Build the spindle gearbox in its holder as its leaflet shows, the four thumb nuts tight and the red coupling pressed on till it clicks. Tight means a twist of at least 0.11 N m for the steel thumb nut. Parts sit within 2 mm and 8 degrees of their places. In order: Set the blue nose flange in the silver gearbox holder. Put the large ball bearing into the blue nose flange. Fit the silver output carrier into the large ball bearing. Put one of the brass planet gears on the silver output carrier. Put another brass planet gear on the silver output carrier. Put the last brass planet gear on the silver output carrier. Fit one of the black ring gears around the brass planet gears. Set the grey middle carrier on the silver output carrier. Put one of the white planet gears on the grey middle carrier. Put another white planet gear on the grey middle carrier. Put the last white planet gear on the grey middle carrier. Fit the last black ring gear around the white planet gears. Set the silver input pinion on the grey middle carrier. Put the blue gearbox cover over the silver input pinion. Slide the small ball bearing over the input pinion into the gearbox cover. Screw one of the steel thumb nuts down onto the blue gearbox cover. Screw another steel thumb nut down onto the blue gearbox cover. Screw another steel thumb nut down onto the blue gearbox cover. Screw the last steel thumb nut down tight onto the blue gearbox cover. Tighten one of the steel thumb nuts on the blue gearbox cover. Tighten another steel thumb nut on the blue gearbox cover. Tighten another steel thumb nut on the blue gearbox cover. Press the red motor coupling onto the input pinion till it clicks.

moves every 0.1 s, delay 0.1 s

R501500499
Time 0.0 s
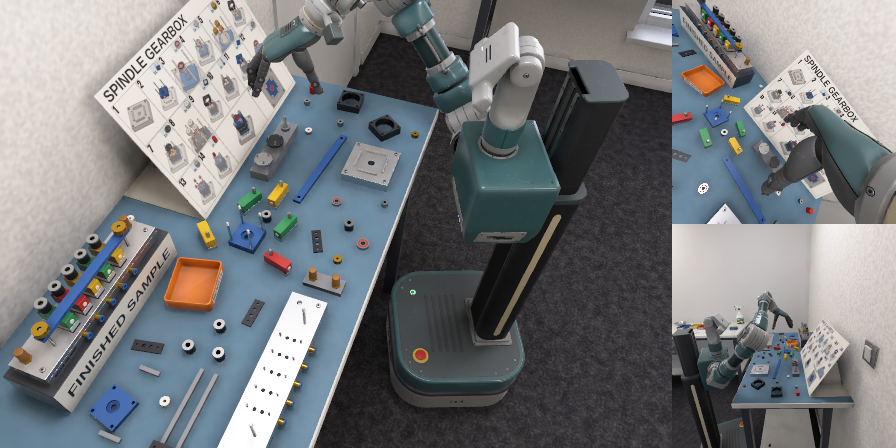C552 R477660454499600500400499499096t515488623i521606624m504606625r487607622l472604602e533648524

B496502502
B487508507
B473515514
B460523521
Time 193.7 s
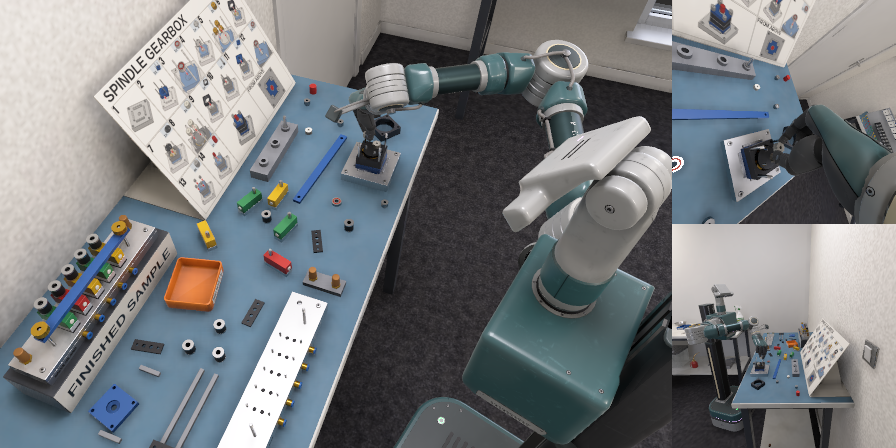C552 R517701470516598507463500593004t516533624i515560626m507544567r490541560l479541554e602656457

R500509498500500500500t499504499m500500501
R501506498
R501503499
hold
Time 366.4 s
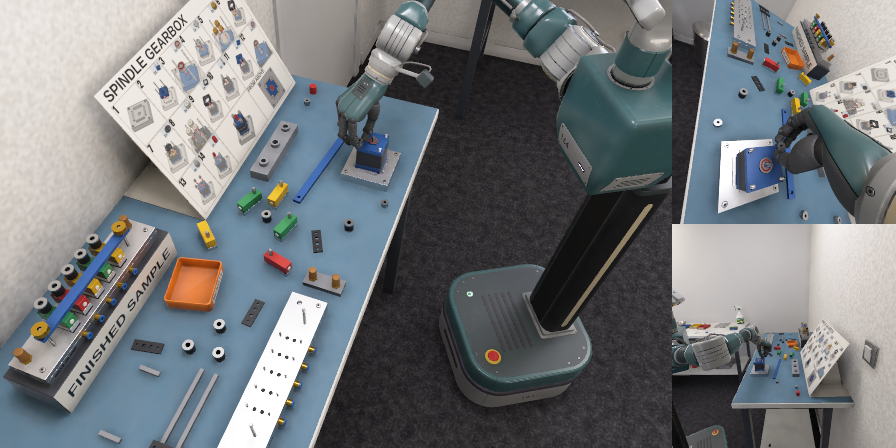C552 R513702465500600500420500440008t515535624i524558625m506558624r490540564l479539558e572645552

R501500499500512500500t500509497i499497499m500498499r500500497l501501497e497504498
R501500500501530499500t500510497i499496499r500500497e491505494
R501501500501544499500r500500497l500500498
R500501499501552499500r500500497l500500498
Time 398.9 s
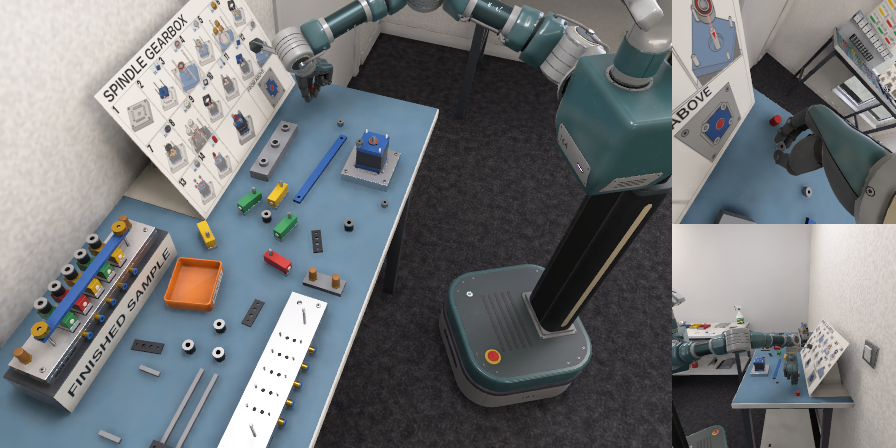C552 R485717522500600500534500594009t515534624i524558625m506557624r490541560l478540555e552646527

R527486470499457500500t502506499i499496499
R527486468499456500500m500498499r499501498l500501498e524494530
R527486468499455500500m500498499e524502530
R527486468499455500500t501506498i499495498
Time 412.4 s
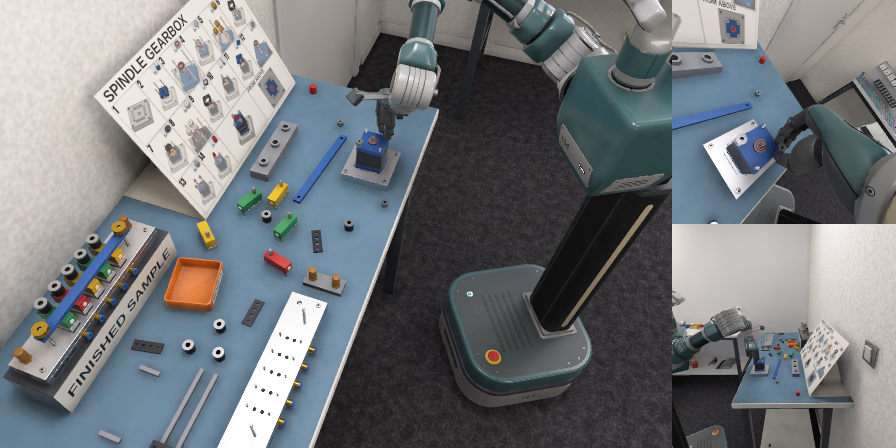C552 R528702470500600499498500600008t513534624i523557624m507558625r490542556l478542551e555629518

R499499501501560500500t504510497m499496498r500501499
R500499500501561500500
R500500500500561499500t505511497i500497499m500494498e500508511
R500500500500560499500
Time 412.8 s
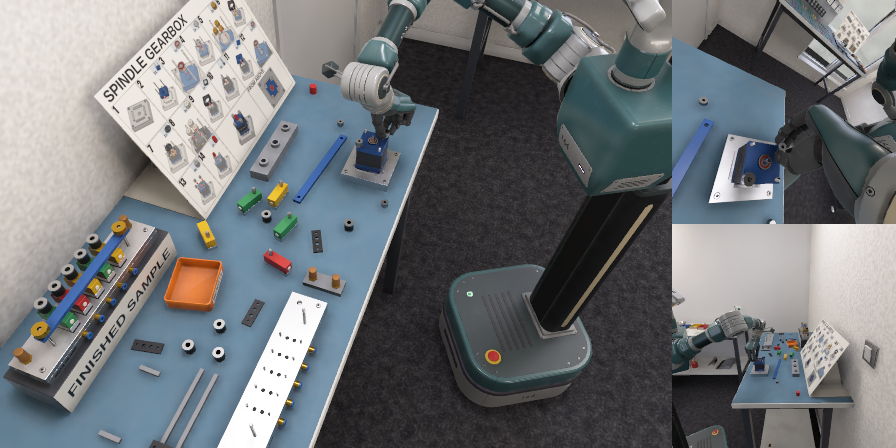C552 R527702471499600501572500570008t513535624i523557625m506558625r490543556l478542551e553633516

R500499500500560500500
R500499501500560500500
R500499501499561500500e517514543
R500499500499561500500e521519549
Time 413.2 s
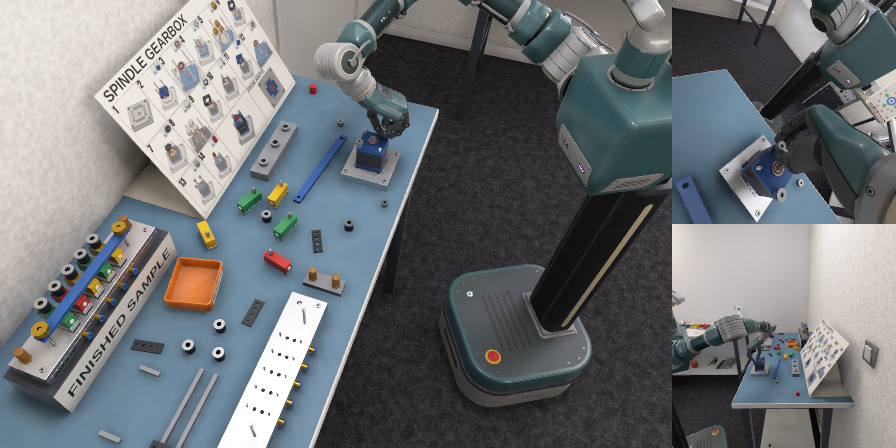C552 R527702471500600501600500495007t514537624i524558625m507559625r490543556l478542551e556635525

R501499500500560500500t503508497i498494498e527518550
R501499500500560500500e532516548
R501499499500560500500e536518547
R501499499500561501500
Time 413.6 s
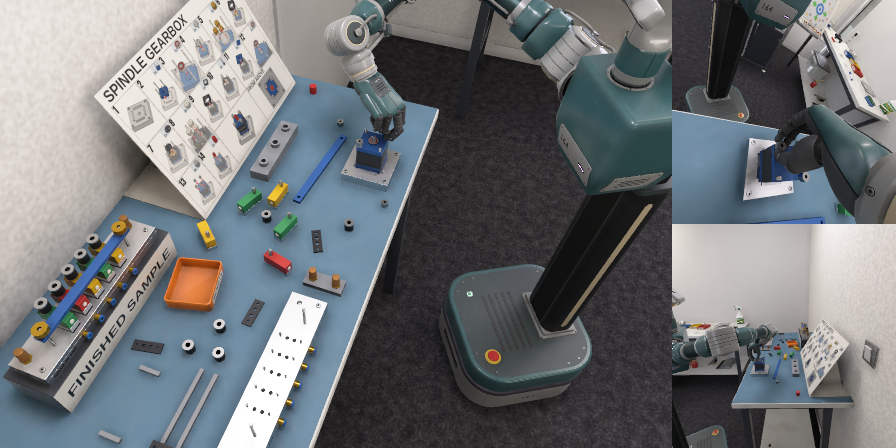C552 R527703472501600502565501424007t515537623i524558625m507559625r490543556l478542551e565641543

R501499499500559501500
R501499498499554501500
R501499498499549500500
R501499498499537500500t501505499i500497499m500498499
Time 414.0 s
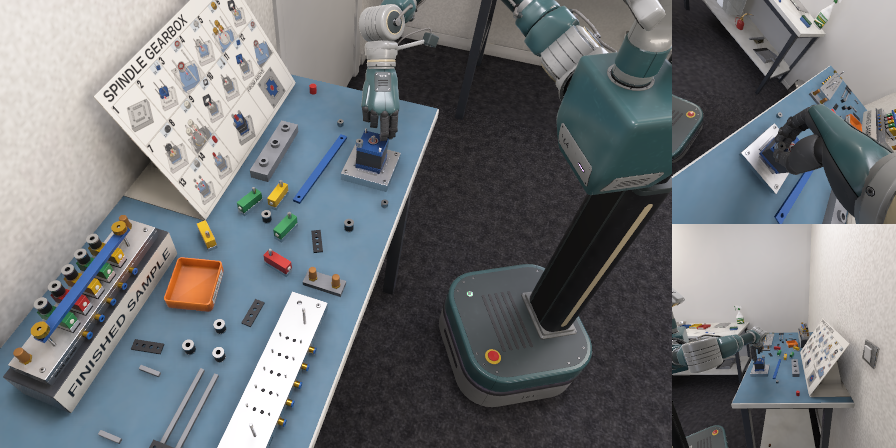C552 R528703472501600501491501400007t516536624i524558625m507557625r490543556l478542551e579643557

Rt500501500i500501500m500501500e509501506
R501499499500495501500t500500499i500502500m500502500e498514504
R500498499500472501500t500500499i500503500m500502500e485527500
R500497500500456501500t500502499i500501500m500501500
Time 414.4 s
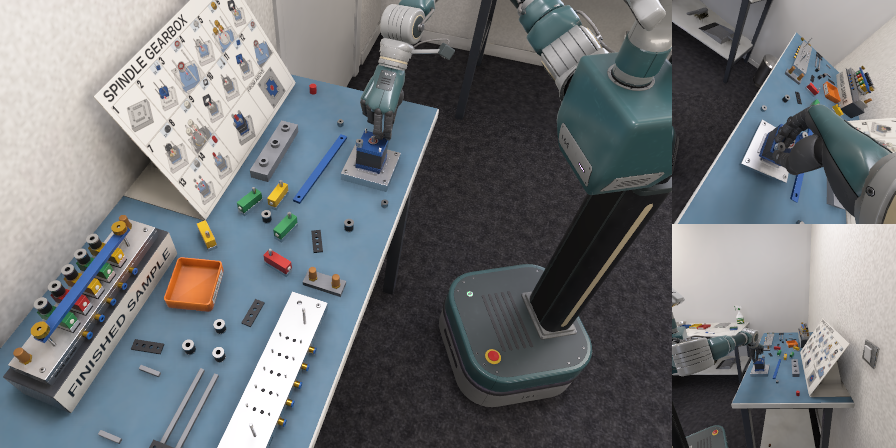C552 R527702472500600500463500407010t516534624i524559625m507558625r490543556l478542551e583643559

R500496500499446500500t500501500
R500494499499442500500t500497500i500503500m500504500
R501495498499440500500t500497500
R501497499500440500500i499502500
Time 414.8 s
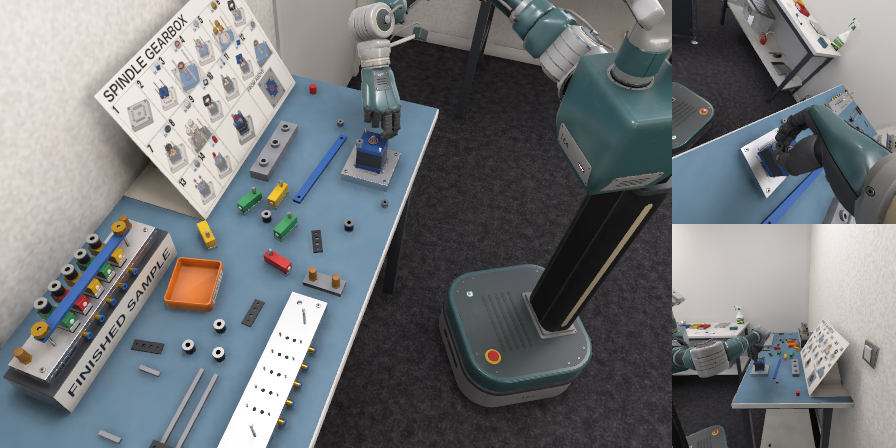C552 R527701472500600500529500404013t516534624i524562625m507560625r490543556l478542551e572649553

R501498499500440500500t500499500i500501500m500502500r500499502l500499501
R501499499500440500500t499498500r500499504l500499503
R501500499500440500500t499498501r500497505l501497504
R501500499501440500500i500501500r500499506l501499505e478490459
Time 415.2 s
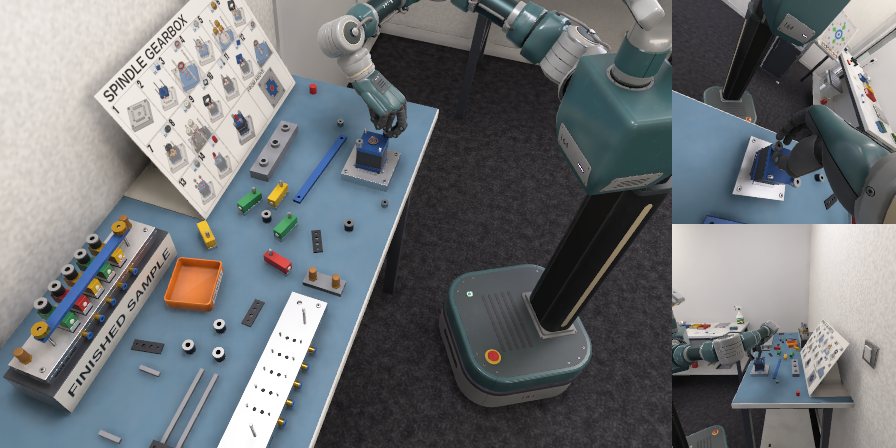C552 R527700471500600499590500456018t516531623i524564625m507564625r490542558l478541552e558649538

R501500499501440501500e486474459
R501499499501440501500r500500504l500500503e494463461
R502499499500440501500e500462466
R502499500500440500500r500500502l500500502e505465473
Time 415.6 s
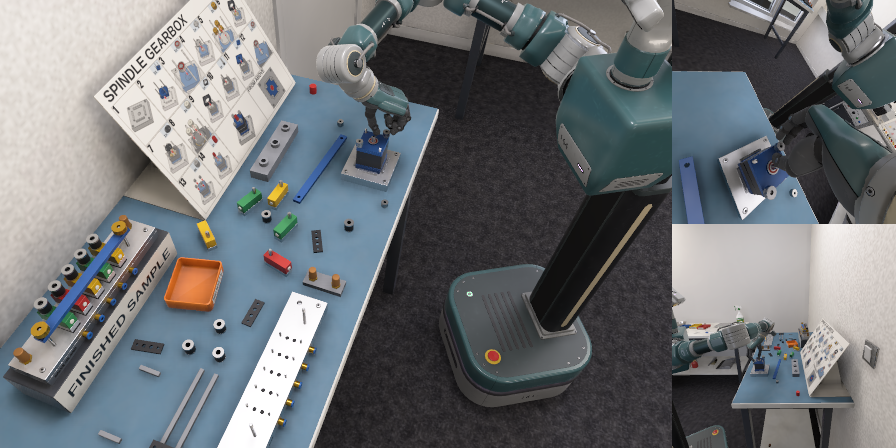C552 R527701471500600499593501537020t515529624i524565625m507564625r490541564l479539557e552641523

R502500500500440500500e507474484
R502500500500441501500e507482495
R502500500500441501500e512480502
R502499500500441501500
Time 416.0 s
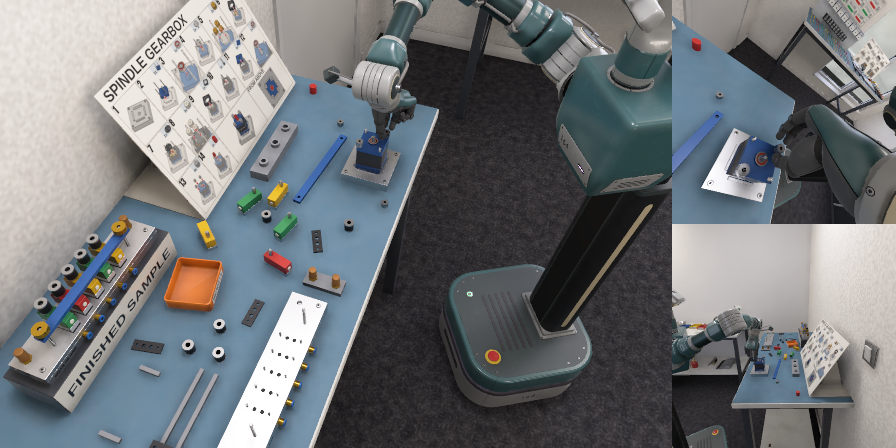C552 R527701471500600499536501593020t515529624i524565625m507564625r490541566l478539559e554630516

R503499499500440500500e515490520
R502500499500440500500
R502500500499441500500
R502500499499441500500
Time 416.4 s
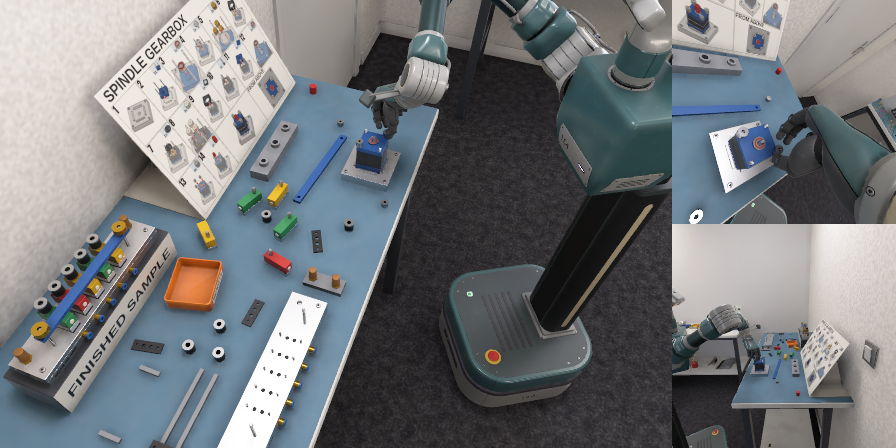C552 R527700471500600500456500590020t515529624i524565625m507564625r490541566l478539559e560625523

R502500499499441500500
R502501498499440501500t500502500i500498500m500498500
R502502498498440501500t500504499i500499500m500499500
R502502499498442501500t500501500i500501500e537536550
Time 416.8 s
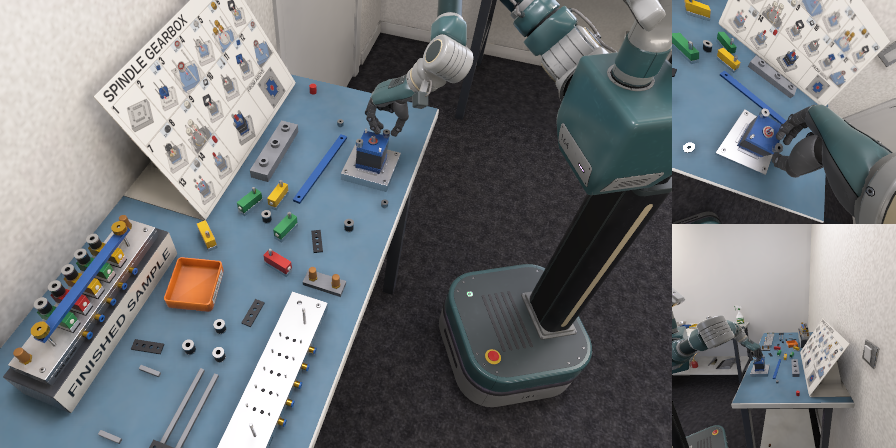C552 R528701471501600500405501530020t515530624i524564625m507564625r490541566l478539559e569633543

R502503499498446501500t500504500i500496500m500496500
R501502499498451501500i500496500
R500502499498465500500t500504500m500495500
Rt500503500i500496500m500501500
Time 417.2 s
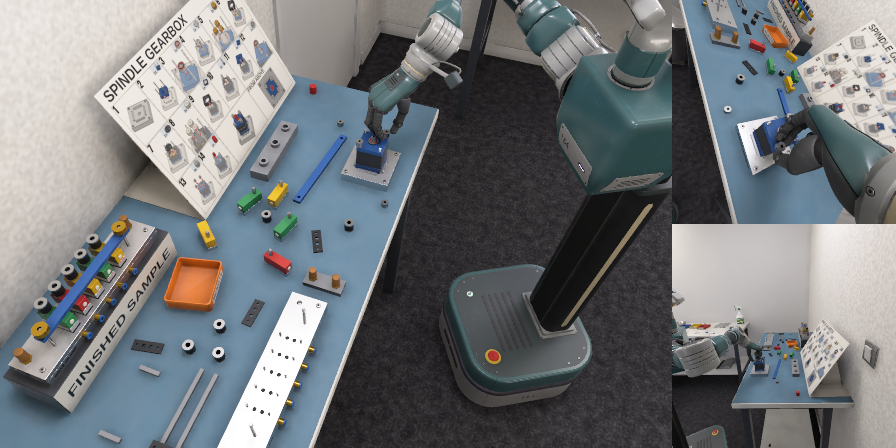C552 R528702471500600501410500456012t515534624i524561625m507561625r490541566l478539559e581645559

R500500499499496500500t499500500i500498500m499500500
Rt500505498i500500499m500498499
Rt500508497i499499499m500496498r500500497l501500497
R501500499t500505498i499500500m500498499
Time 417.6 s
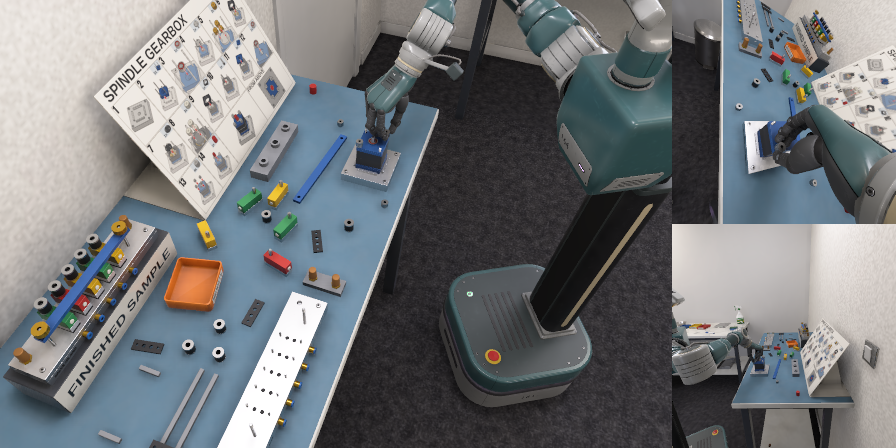C552 R528702471500600500418500443011t515534625i524559625m506560625r490541566l478539559e583648561

Rt500506498m500498499r500500497
R501500499501506500500t500507498i500498499m500497499r500500497l500500498
R501500499501523499500i500498499l500500498e490500494
R501500499501539499500r500500497l500500498
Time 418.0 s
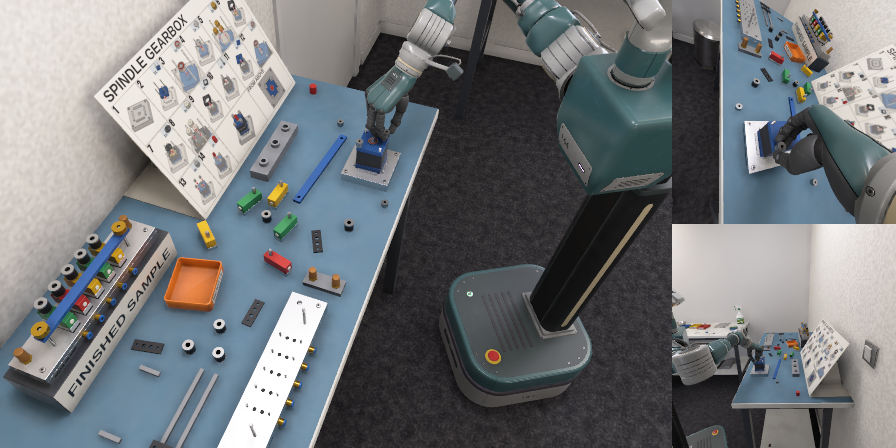C552 R528702472500600500416500446010t516535624i523559625m506559625r490540562l479539556e583648561

R501501499501551500500t500507498r500500497l500501498
R500500499502557500500t501508498i500497499m499497499l500501498
R500500500502560500500t502509498m499496499r500501498l500501498
R499500500502560500500i499496499r500501498l500501498e464472447
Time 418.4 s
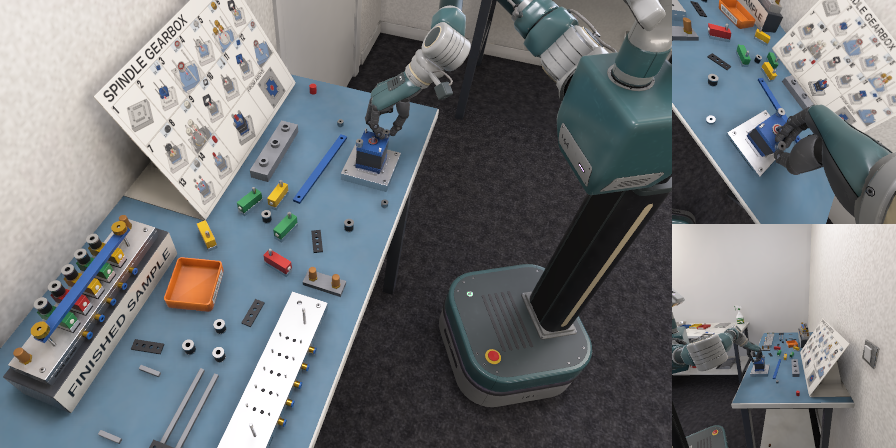C552 R528702471500600499400501505008t514536624i524559624m506558624r490540559l479540553e572642551

R499500501502561500500t503510497
R499500500503561499500m500498499r499501499l500501499e473481448
R499500501502561499500t503511496i500498499m500499499r499501499e480484451
R499499501502560500500e487484458
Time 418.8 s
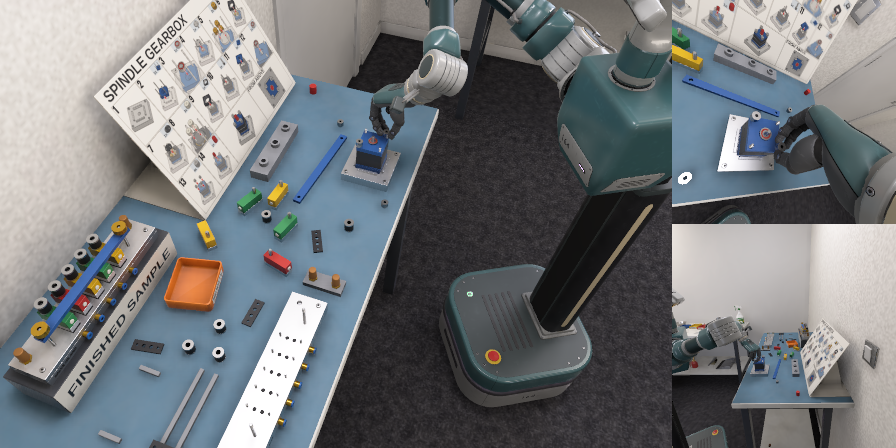C552 R528702471500600499436501577007t514534624i523557624m506556624r490541557l478541551e560633530

R499499501502561500500r500501499e489491466
R500499501502561499500t503511497
R500499501501561499500
R500499501501560500500e494508494
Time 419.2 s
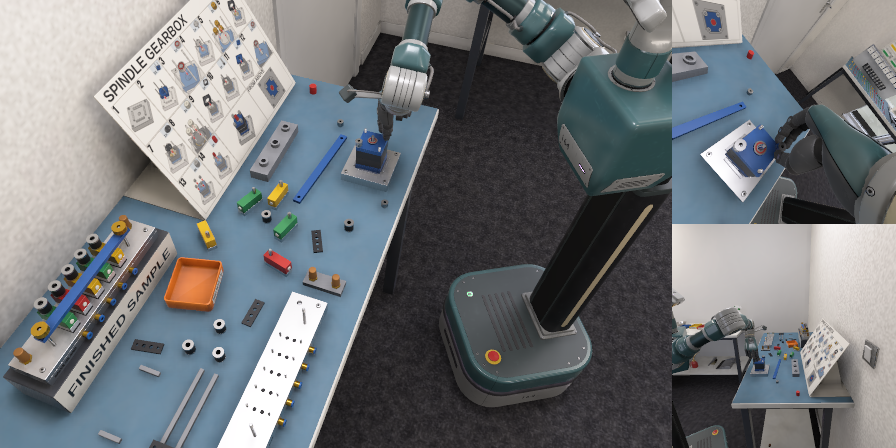C552 R527702470500600500512500599007t514535624i524558624m506557624r490543556l478542551e555629517

R500499501501560500500
R500499500501560500500t504510497m500497499
R500499501500561499500e502506515
R501499501500561499500
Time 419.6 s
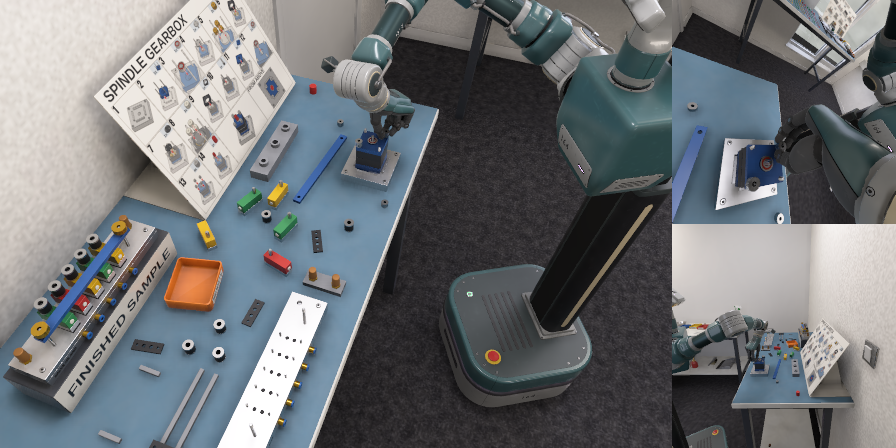C552 R527702471499600500581500559007t514536624i524558624m506558625r490543556l478542551e553632517

R501499500500561500500
R501499500500560500500i499496499m500495498e514517542
R501498501500560500500e518522548
R501499501500560499500t502507498i498494498e524524551
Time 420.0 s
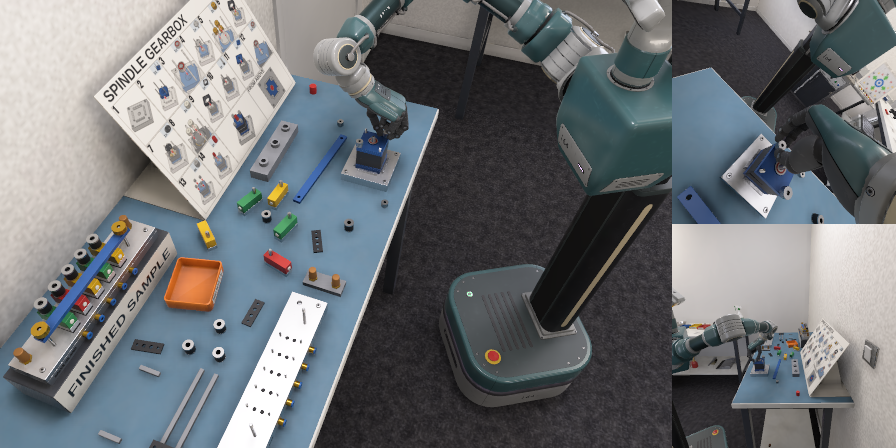C552 R527703471499600501598501481007t515537623i524559625m506559625r490543556l478542551e557635528

R501498500500560499500
R502499499500560500500e535516547
R502498498500561500500
R501499498499561500500
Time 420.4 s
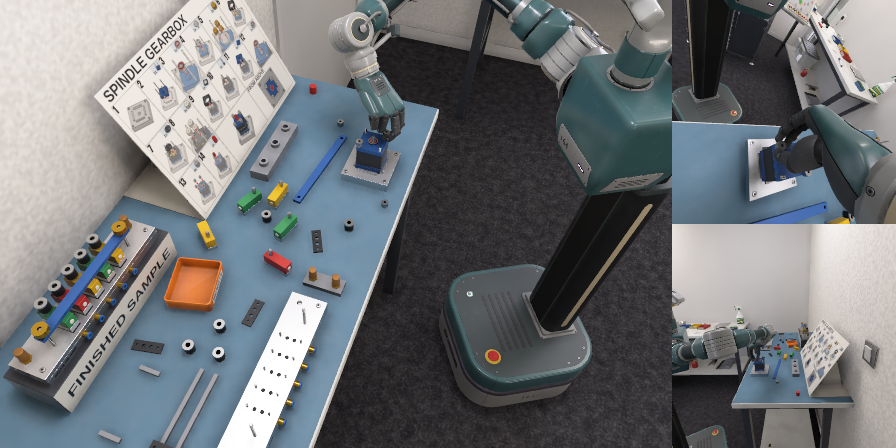C552 R527703472500600502553501415007t516537624i523559625m506558625r490543556l478542551e568642546

R501499498499556500500
R501499498500550501500t501507498m500497499
R501499498500541500500t500504499i499497499m500498499
R501499498499524500500t500501500i500499500m500499500e512498507
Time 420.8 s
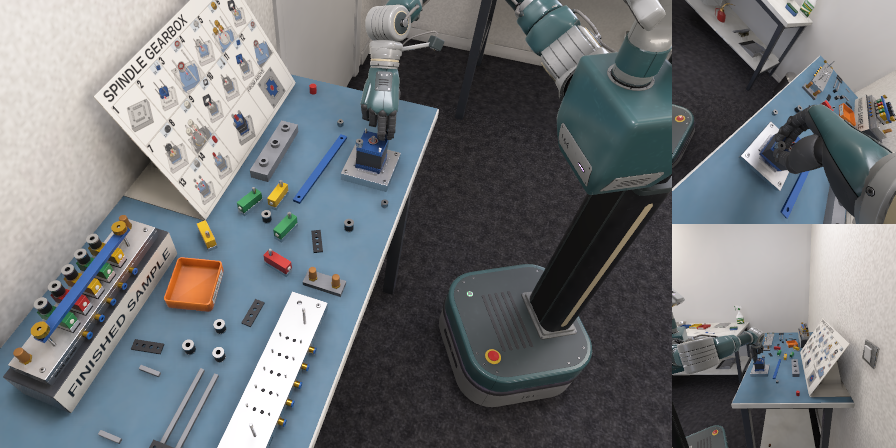C552 R528703472500600501479501402007t516536624i523559624m506557624r490543556l478542551e581642558

R501499498499502500500t500500499i500501500m500501500e501510505
R500498499500478500500t500500499i500502500m500502500e488525502
R500497500501460500500t500503499i500501500m500501500e478527495
R500496500500448501500t500502500
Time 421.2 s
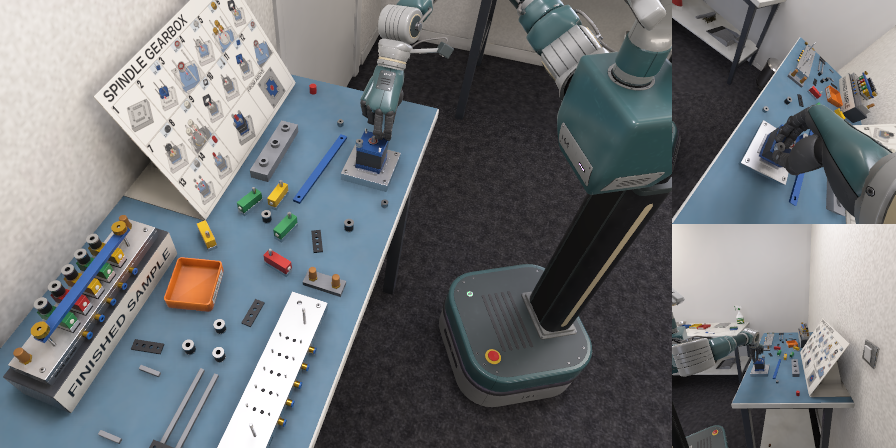C552 R527702471500600500470500405011t516533624i523560625m506558624r490543556l478542551e582644559

R501495499499442501500t500498500i500504500m500504500
R501495499499440500500t500496500
R501496499500440500500t500497500
R501498499500440500500t500498500m500502500r500498502l500499501
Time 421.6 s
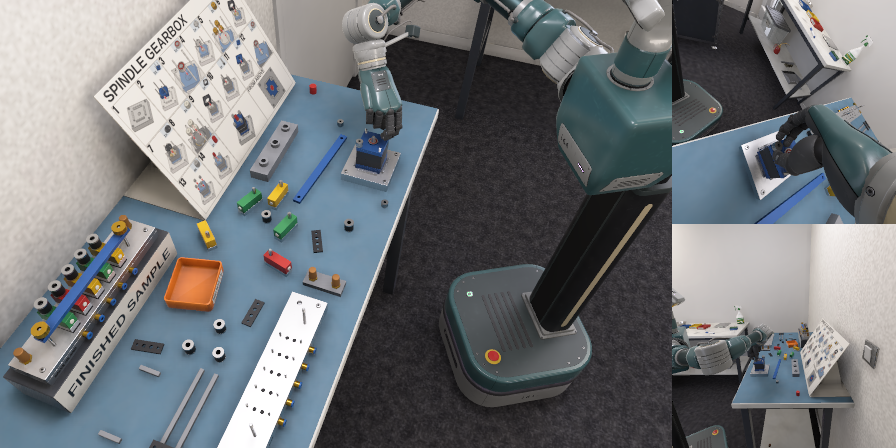C552 R527701472499600500543501410015t516532624i523564625m506561624r490543556l478542551e569648551

R501499499500440500500t499498500i500499500m500502500r500498506l500500503e466496457
R501500499500439499500i500500501m501502501r500500505l500499504
R502500499500439500500r500500503l501498506
R502500498500440500500r500500502e482487461
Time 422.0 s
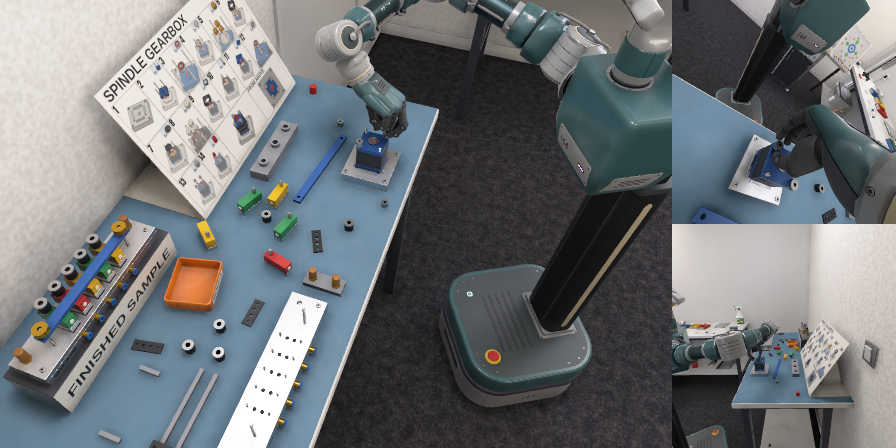C552 R527701471499600500595501470019t516530624i523564625m506564625r490541561l478541554e556647535

R502500499501440500500r500500502e491469461
R502499499501440500500r500500502l500500502e498460462
R502499500501440500500r500500502e502467472
R502499500500440500500r500500502e506471480
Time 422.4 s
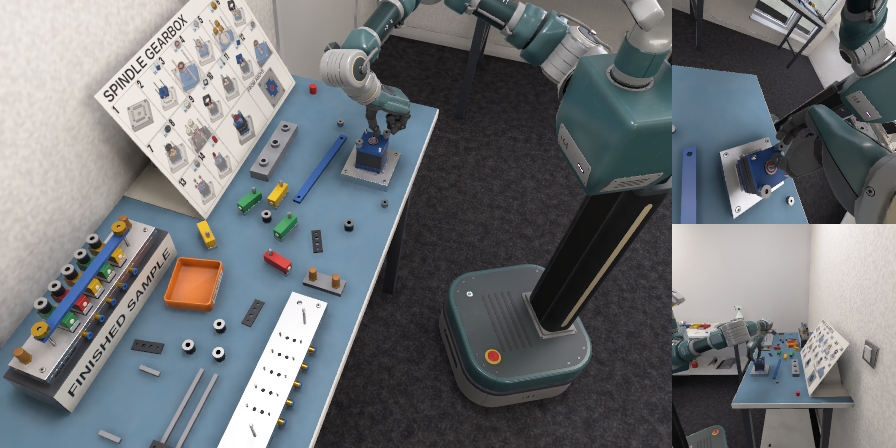C552 R527701471500600499587501549020t515530624i523565626m507565625r490541563l479539558e552638520

R502500501500440501500e508477490
R502500500500440501500r500499501
R503499500500441500500r500499501e509492512
R502499499500441500500
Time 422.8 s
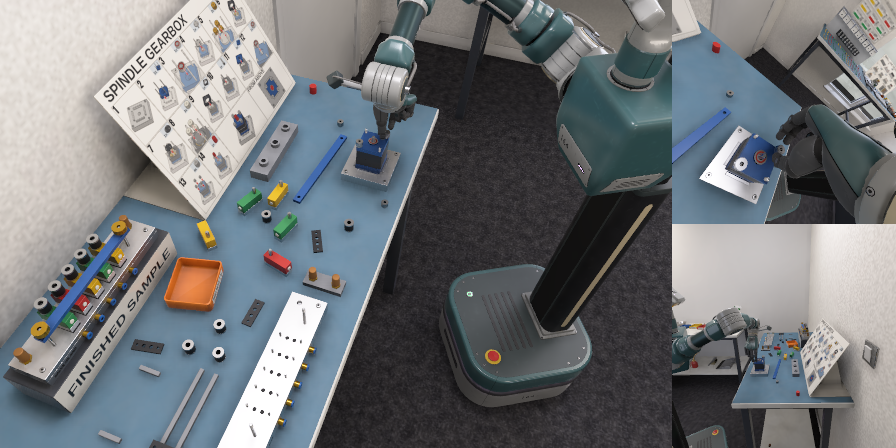C552 R527701471500600499522501597020t515530624i523565626m507565625r490541565l478539559e555629517

R502500499500441500500e515497528
R502501499499440500500
R503500499499440500500
R503499499499441501500
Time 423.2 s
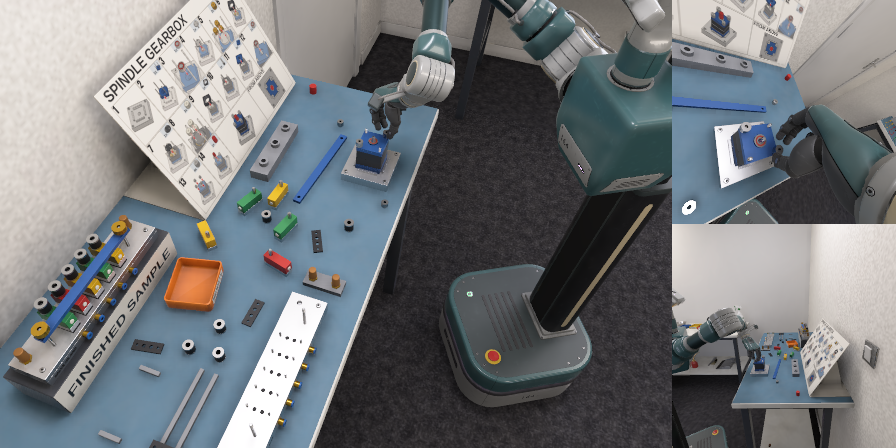C552 R527701471501600500444501583020t515529624i523565626m507565625r490540566l478539559e560628527

R502500499499441501500t500501501i500498500m500498500
R502501499498440500500t500502500i500498499m500498499
R501503499498441500500t500507499i500495499m500496499r500500498l501500498
R501503499498445501500t500504500i500495500m500496500r500500501l501500500e535534542
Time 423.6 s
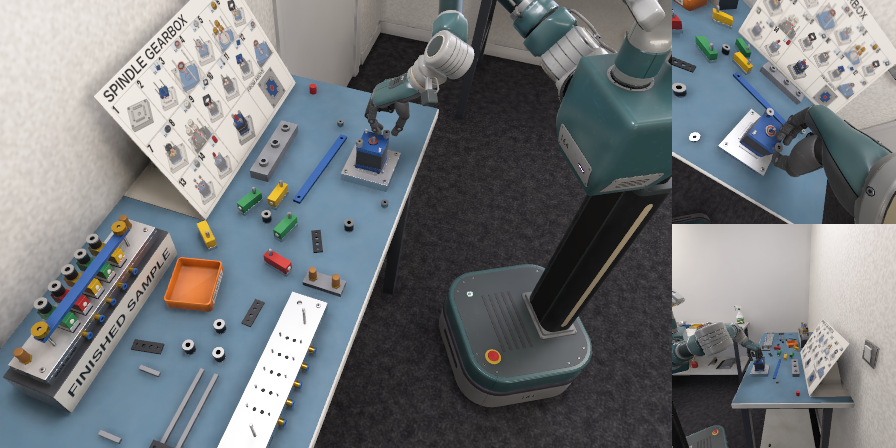C552 R528701471501600500401501516018t515530624i523563625m507563625r490540566l478539559e571637547

R501503498498449501500t500503500m500496500r500500501
R500502498498460501500i500501500m500496500
R500501499498478500500t500502499i500499499m500500499
R500500499499493500500t500507498i500497499m500499499r500500497l500500498
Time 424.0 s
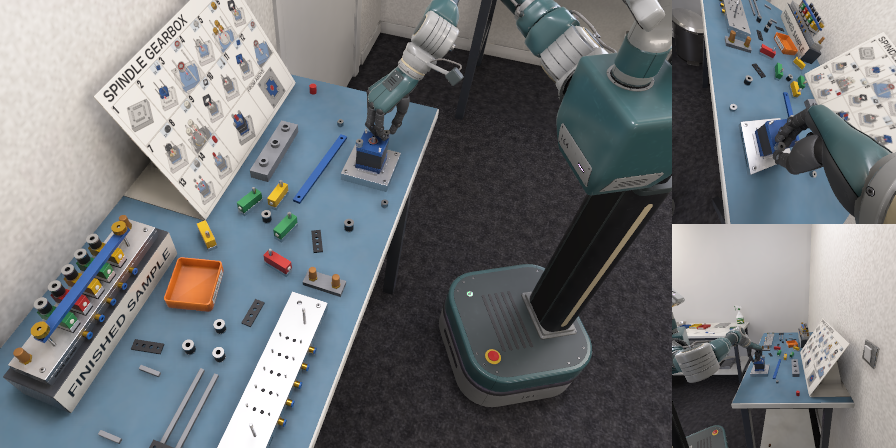C552 R528702471500600501414500449010t515534624i524560625m507559625r490540566l479539559e582648560

R501500499
Rt500505499i500499500r500500497l500500497
Rt500506498i499499500r500500497
Rr500500497l501501498
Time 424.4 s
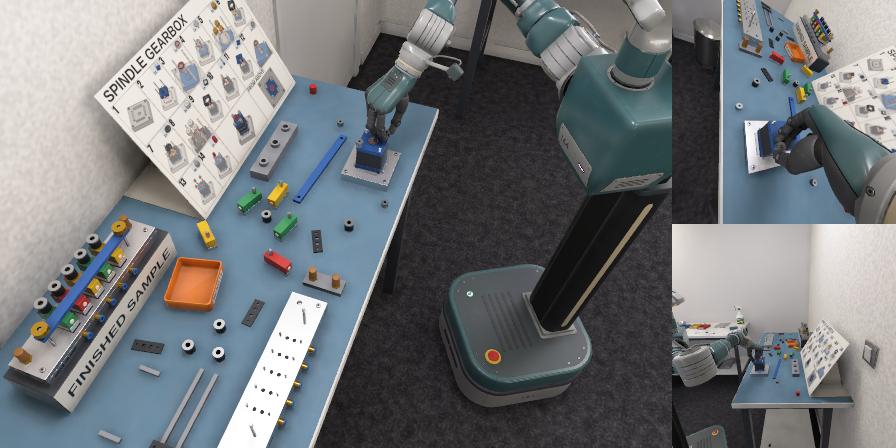C552 R528702471500600500417500443009t516534624i524559625m507559624r490540563l479539557e583650561

R501500499500502500500t500507498i499497499m500497500r500500497l501501498
R501500499501517499500r500500497l500501498e493501497
R501501499501535499500i500497499l500500498
R501501499501549500500r500501498l500500498
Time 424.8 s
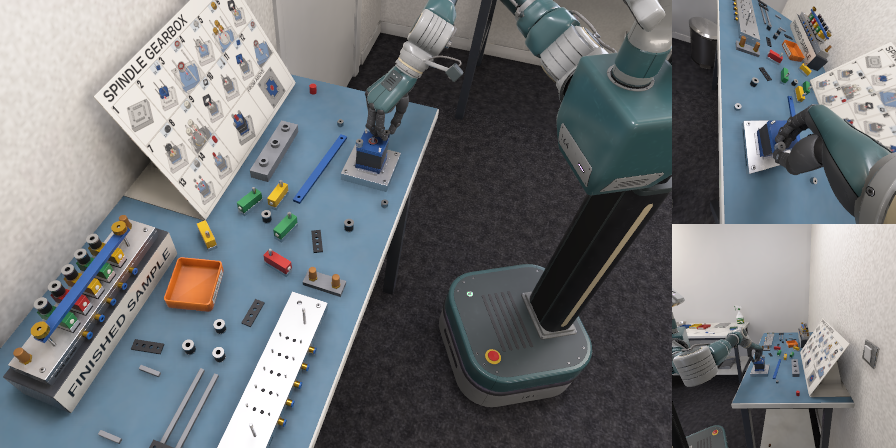C552 R528702472500600500413500450009t516535624i523559625m507558625r490540560l479540554e582649560

R500501500502555500500t501507498i500496499m499497498l500501498
R500500500502559500500t501509498i499496499r500501498
R499500500502560500500t501510497m500497498r499501499l500501499
R500500500502561500500t502510497m500498499r499501499e465480448
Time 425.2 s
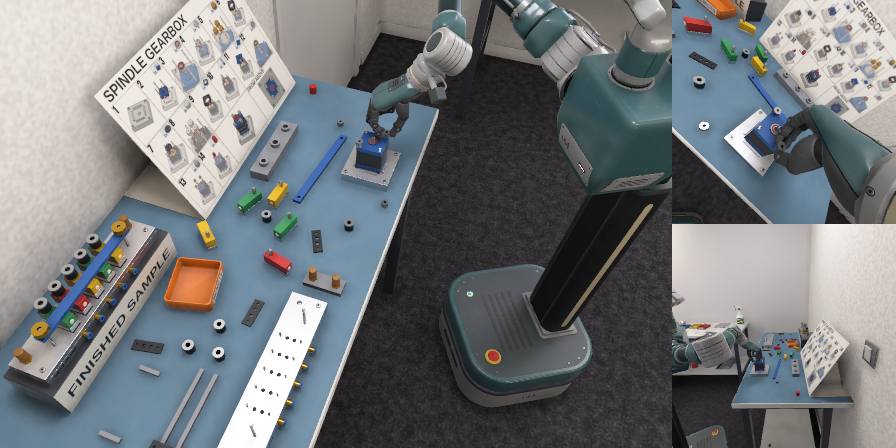C552 R528702471500600499402501519007t514535624i524558625m506557624r490541557l478541552e569642548

R500500501502561499500r500501499e473476447
R499500501502561499500t503511497r500501499e482473449
R499499501502560499500e489473453
R499499501502560500500e491483461
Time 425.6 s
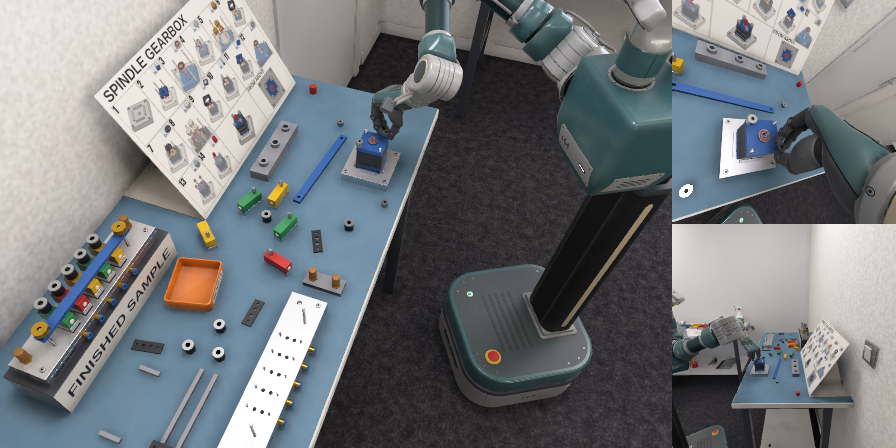C552 R528703470500600499447501585007t514535624i523557625m506557624r490542556l478542551e558632527

R499499501502561500500
R499500501501561499500e491504482
R499499501500560499500
R500499500500560500500
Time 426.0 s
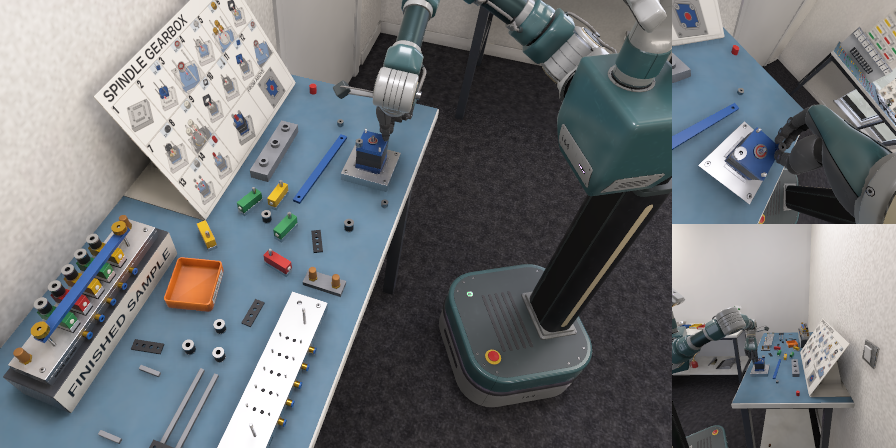C552 R527703471500600500527500596007t513535624i523557625m506557624r490542556l478542551e554629515

R500499500501560500500t505510497r500501499
R500499500501561499500
R500499501500560499500
R500499501499560500500i499495498m500496498
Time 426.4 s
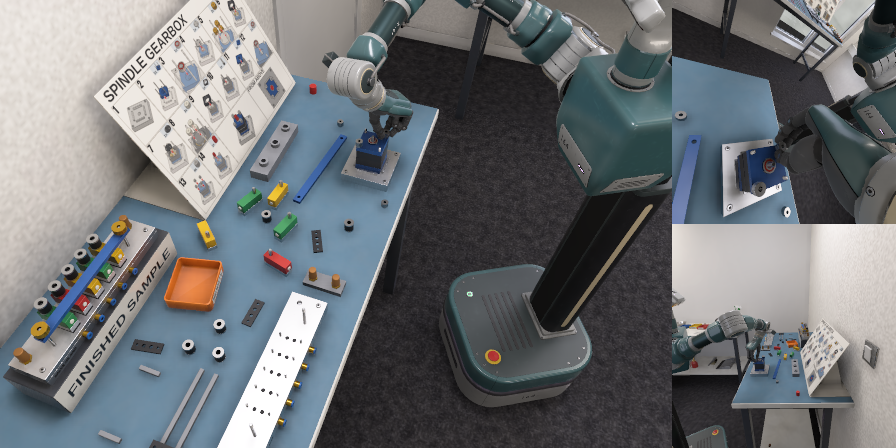C552 R527703471500600501588500547007t514536624i523558625m506559625r490543556l478542551e553633517

R500499500500560500500e513513539
R501499500500561500500e517520547
R501499500499561500500e523522551
R501498500499561500500
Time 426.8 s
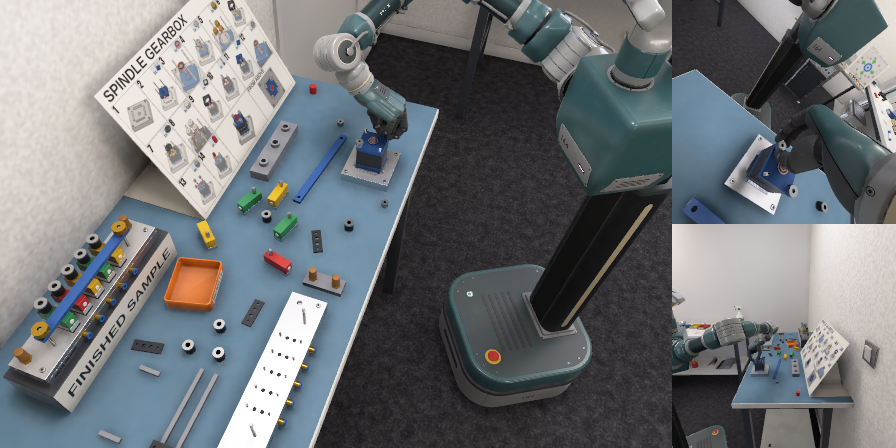C552 R527703471500600501594500467007t515537624i524559625m506559625r490543556l478542551e558637531

R501498499499560500500e534515547
R501498499500560500500
R501498499500560500500e538515540
R501498498500557500500t502506498i499493498m500497499
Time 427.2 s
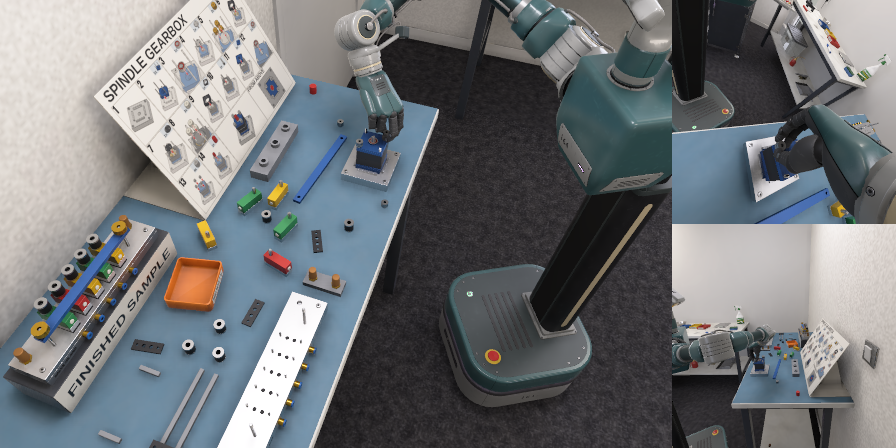C552 R527703472501600501540501408007t516537624i524559625m506559624r490543556l478542551e570643550

R501499498499552501500t501507497m500496499
R501499497499546501500t501506498i499494498m500497499
R501499498499530500500t500503499i499498499m500499500
R501498498500510500500t500501500i500502500m500502500e504505504
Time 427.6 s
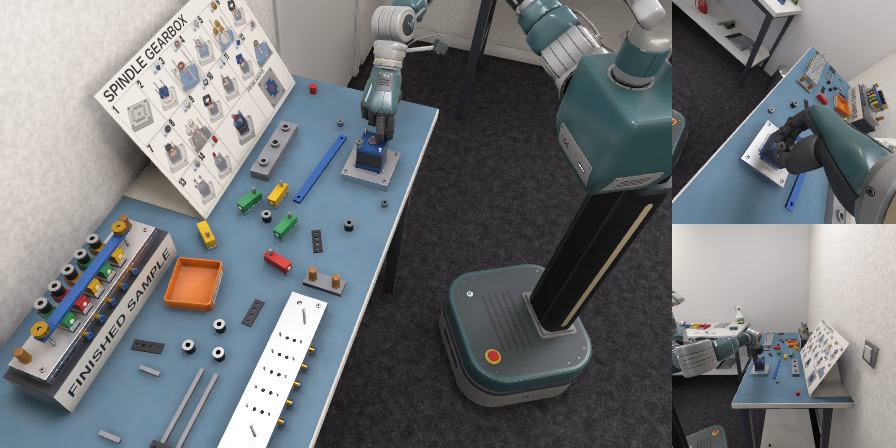C552 R528703472500600500469500405007t516535624i524558625m506557624r490543556l478542551e583643559

R500498499500484500500t501500500i500503500m500502500e492520502
R500497500500464501500t500502500i500501500m500501500e481529497
R500497500500451500500t500501499i500501500m500501500
R501496500500444500500t500498499i500503500m500504500
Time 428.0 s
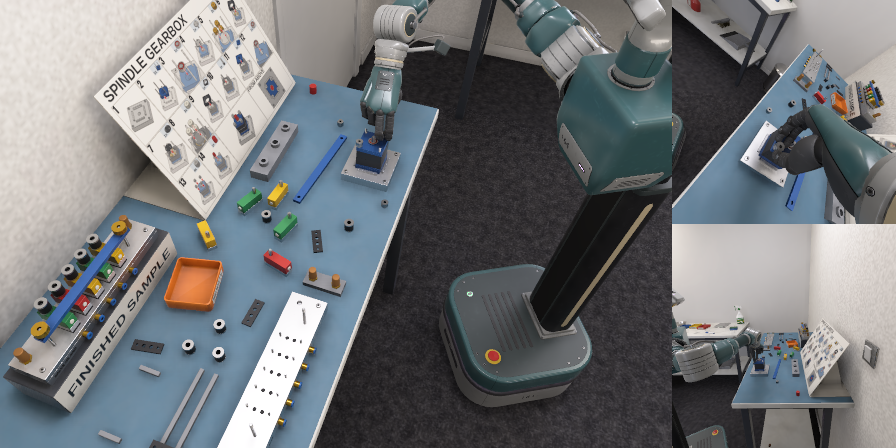C552 R527702472500600500480500402011t517534624i524560625m506559624r490543556l478542551e580649559

R501495499499441500500i500503500
R501496499499440500500i499503500
R501497499499440500500t500498500i500501500r500500501
R501499498500439500500t499498501m500501501r500499502l500500503e465496457
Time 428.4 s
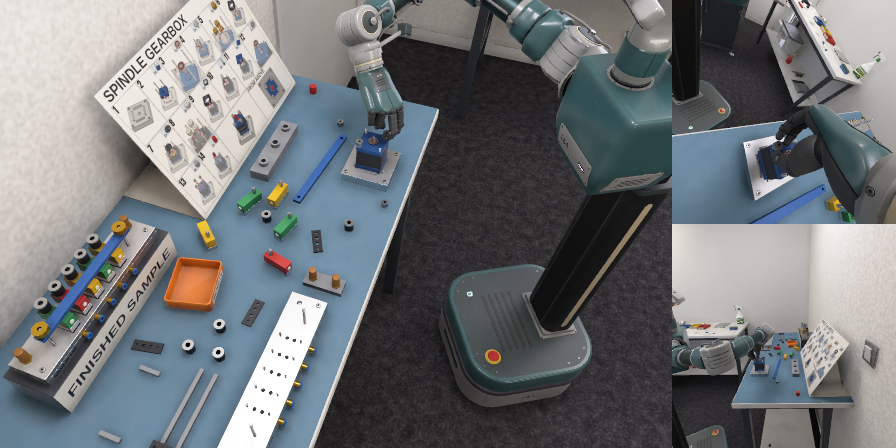C552 R527701472500600500555501416017t516532623i524564625m506563624r490543556l478542551e566651549

R501499499500439500500t499498501r500498506l501498505
R501500499500440500500t499498501m500501501r500499504l500499503
R501500499500440500500m500501500r500499506l501498504e480487460
R502500499501440500500r500499505e489468460
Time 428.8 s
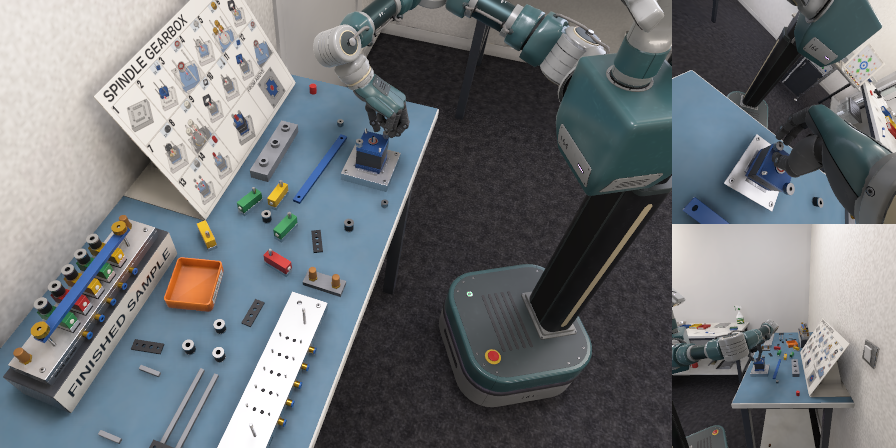C552 R527701471500600499599500484020t516530624i524565625m506564625r490541561l479540555e554650533

R502499499501440501500l501499503e497456461
R502499499501440501500l500500502e502461468
R502500500500440500500r500500501e505470478
R502500500500440500500e508473486
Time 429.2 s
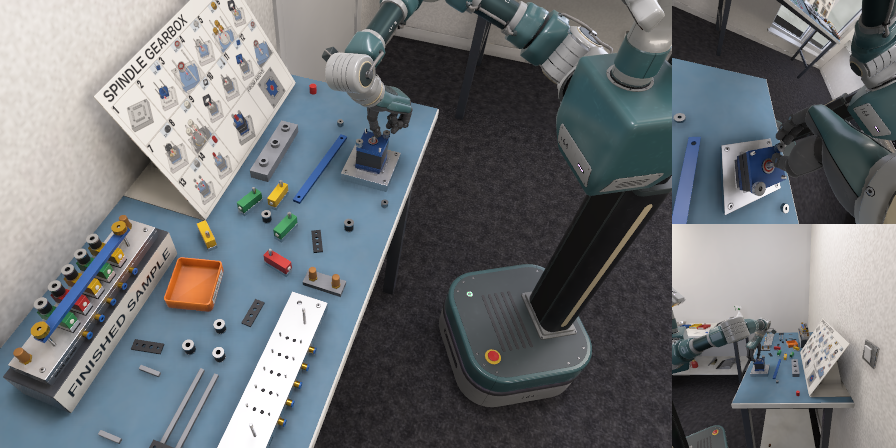C552 R527701471499600499579501562021t515529625i524565625m506565625r490540565l479539559e552636519

R502500500500441500500e511477496
R502499500500441500500
R503500500500441500500e512493518
R502500500499440501500
